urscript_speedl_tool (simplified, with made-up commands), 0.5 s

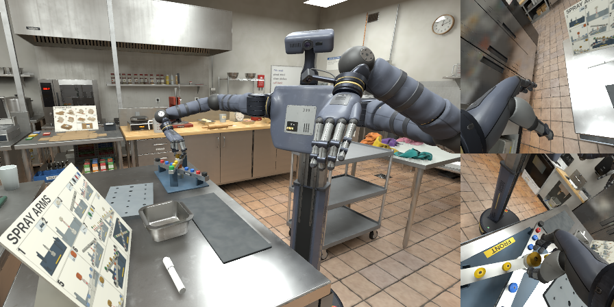R -272 351 1283, 1 100 -1, 78 -1 -63, 40, tips 15 19 125, 24 74 125, 6 74 125, -10 40 66, -21 39 59. L 206 144 518, 0 100 0, 60 0 80, 96, tips 15 12 123, 21 -106 124, 4 -106 125, -13 -107 122, -28 -104 102. Base. Camera 1392, 0 26 97, 100 -1 0

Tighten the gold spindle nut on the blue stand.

right: speedl(in_tool([-0.001, 0.001, 0.001, 0.00, 0.00, 0.14]), a=5)
right: rq_move(200)
right: set_thumb([0.001, 0.027, -0.005])
right: set_index([-0.001, -0.012, -0.002])
right: set_middle([0.000, -0.012, -0.003])
right: set_ring([0.000, 0.000, -0.003])
right: set_little([0.000, 0.000, -0.004])
left: speedl(in_tool([0.000, 0.000, 0.000, 0.00, 0.00, 0.00]), a=5)
left: rq_move(0)
left: set_thumb([0.000, 0.000, 0.000])
left: set_index([0.000, 0.000, 0.000])
left: set_middle([0.000, 0.000, 0.000])
left: set_ring([0.000, 0.000, 0.000])
left: set_little([0.000, 0.000, 0.000])
set_base([0.000, 0.000, 0.000])
